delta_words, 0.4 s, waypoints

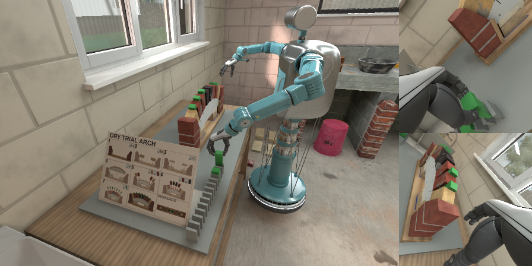R 211 415 1633, -23 97 -3, -83 -21 -51, 88, tips 15 -5 125, 21 99 126, 4 98 125. L 81 558 770, 4 100 -5, 94 -5 -33, 30, tips 15 -24 124, 21 -69 125, 4 -69 125. Base. Camera 709, -1 50 86, 100 2 0

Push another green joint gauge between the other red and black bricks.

R right 0 close 1t500500500i500500500m500500500 L right 8 up 79 away 53 tipnear 1 close 15t501484496i500511497m500506498 B500500500
